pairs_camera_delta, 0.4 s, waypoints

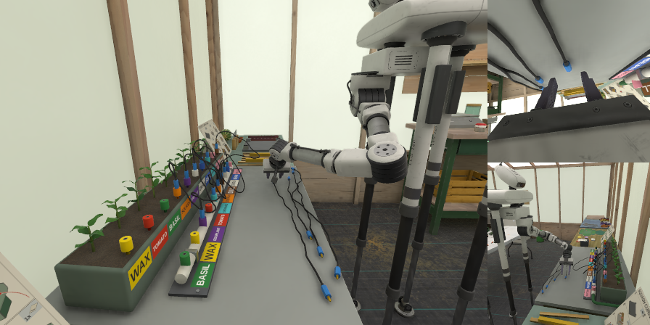R 140 60 1100, 1 48 88, -100 3 0, 46. Base. Camera 413, -2 -96 -28

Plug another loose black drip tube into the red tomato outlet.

position x=-1 y=+4 z=+1 rotation rx=+0.1 ry=-0.1 rz=+0.2 | base forward=+0 left=+1 turn_left=+0.0
